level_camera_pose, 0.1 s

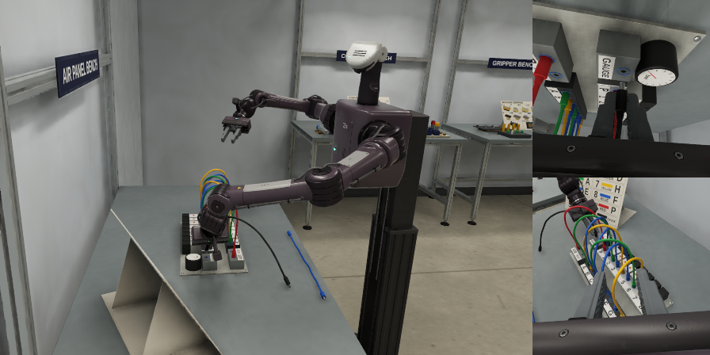R -133 396 1767, -29 47 -83, -95 0 32, 33. L -160 654 1324, -17 73 67, -97 1 -26, 12. Base. Camera 742, 2 30 95, 100 -5 0
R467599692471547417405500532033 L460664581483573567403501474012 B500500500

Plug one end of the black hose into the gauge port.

L460664581483573567403501474000
